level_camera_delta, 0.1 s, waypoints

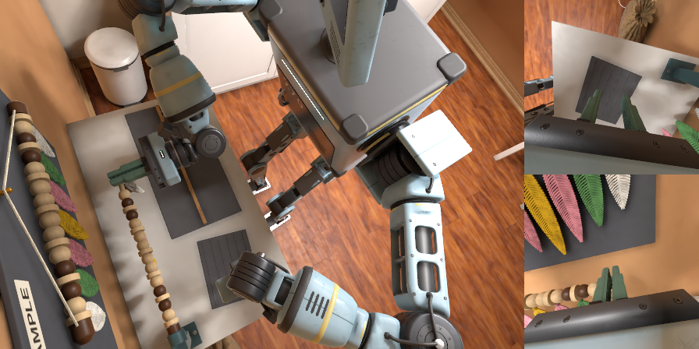R -182 685 241, -89 11 -45, -45 0 89, 5. L 98 812 41, 1 100 0, -90 1 -43, 36. Base. Camera 919, 17 92 36, 98 -19 0

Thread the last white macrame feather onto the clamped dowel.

R503500493500500500495 L500500500500500500500 B500500500
